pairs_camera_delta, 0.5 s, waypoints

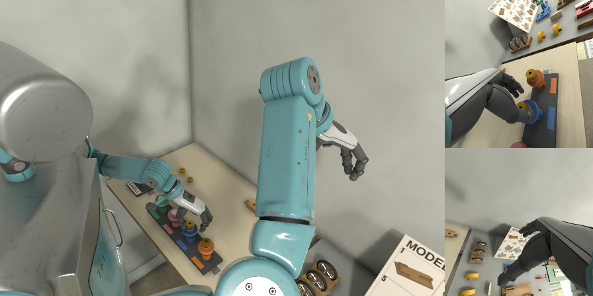R 189 50 580, -3 81 59, 98 -10 19, 96, tips 15 -12 123, 21 106 124, 4 106 125. L -92 249 987, -3 81 58, -100 -8 5, 42, tips 19 -17 124, 24 -74 126, 6 -74 125. Base. Camera 1670, 3 -81 -59

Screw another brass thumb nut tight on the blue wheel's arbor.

R: position x=+0 y=+0 z=+0 | L: position x=+11 y=-10 z=+14 grip=-11 thumb thumb_x=-6 thumb_y=-2 thumb_z=+0 index index_x=+0 index_y=+0 index_z=+0 middle middle_x=+0 middle_y=+1 middle_z=+0 | base forward=+0 left=+0 turn_left=+0.0
